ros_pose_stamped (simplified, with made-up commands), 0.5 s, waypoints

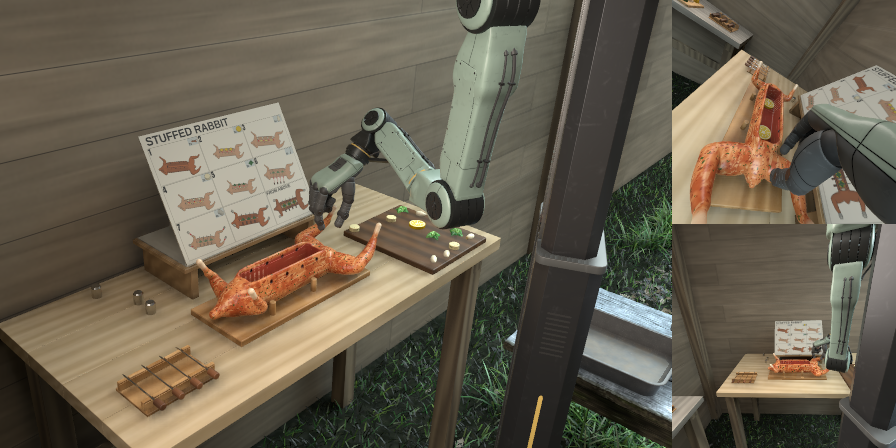R 414 -164 130, 5 6 -100, 66 75 8, 15, tips 19 32 149, 20 80 150, 8 53 90, -13 48 80. Base. Camera -15 1236 839, 25 -86 -44, -95 -30 4
pose: {position: {x: 0.4139, y: -0.1644, z: 0.1303}, orientation: {x: 0.353, y: 0.935, z: 0.038, w: 0.011}}
gripper: {position: 0.0152}
thumb: {thumb_x: 0.0195, thumb_y: 0.0321, thumb_z: 0.1489}
index: {index_x: 0.0203, index_y: 0.0802, index_z: 0.1503}
middle: {middle_x: 0.0082, middle_y: 0.0526, middle_z: 0.0899}
ring: {ring_x: -0.0133, ring_y: 0.0481, ring_z: 0.0798}
base: {forward: 0.0000, left: 0.0000, turn_left: 0.000}

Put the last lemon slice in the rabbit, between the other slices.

pose: {position: {x: 0.3315, y: -0.3403, z: 0.1027}, orientation: {x: 0.412, y: 0.911, z: 0.025, w: -0.013}}
thumb: {thumb_x: 0.0197, thumb_y: 0.0330, thumb_z: 0.1489}
index: {index_x: 0.0203, index_y: 0.0804, index_z: 0.1503}
middle: {middle_x: 0.0082, middle_y: 0.0527, middle_z: 0.0895}
ring: {ring_x: -0.0133, ring_y: 0.0480, ring_z: 0.0799}
base: {forward: 0.0002, left: 0.0000, turn_left: 0.000}
